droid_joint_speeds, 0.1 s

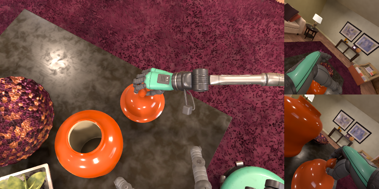R joints 27 45 -22 97 -155 25 -159, 649 -275 642, 45 8 -89, 87 18 45, 25, tips 15 28 124, 21 68 125, 4 67 125, -13 64 122, -27 65 109. L joints 120 42 -52 131 51 -99 145, 499 51 1191, 66 -69 -30, -72 -69 1, 96, tips 15 12 123, 21 -106 124, 4 -106 125, -13 -107 122, -28 -104 102. Torso joints 106. Camera 497 122 1632, 14 -36 -92, -94 -35 0

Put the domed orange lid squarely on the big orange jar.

[0.00, 0.00, 0.00, 0.00, 0.00, 0.00, 0.00, 0.89, 0.000, 0.000, 0.000, 0.000, 0.000, 0.000, 0.000, 0.000, 0.000, 0.000, 0.000, 0.000, 0.000, 0.000, 0.000, 0.00, 0.00, 0.00, 0.00, 0.00, 0.00, 0.00, 0.00, 0.000, 0.000, 0.000, 0.000, 0.000, 0.000, 0.000, 0.000, 0.000, 0.000, 0.000, 0.000, 0.000, 0.000, 0.000, 0.000]
